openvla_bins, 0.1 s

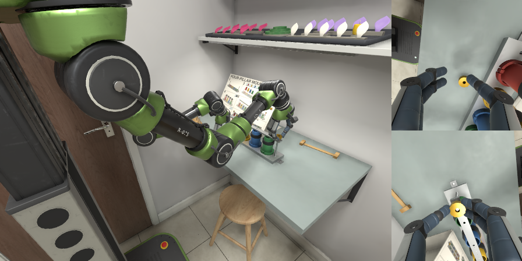R 377 23 851, 7 87 49, -95 21 -22, 20, tips 0 -19 145, 12 17 146, -12 19 146. L 146 28 1027, 7 86 51, 73 -39 56, 36, tips 0 27 146, 12 -26 147, -12 -26 147. Base. Camera 1484, -8 -85 -52

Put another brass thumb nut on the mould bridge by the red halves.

128 128 128 128 128 128 11 128 128 128 128 128 128 128 128 128 132 127 127 129 130 130 73 128 128 128 128 128 128 128 128 128 128 128 128
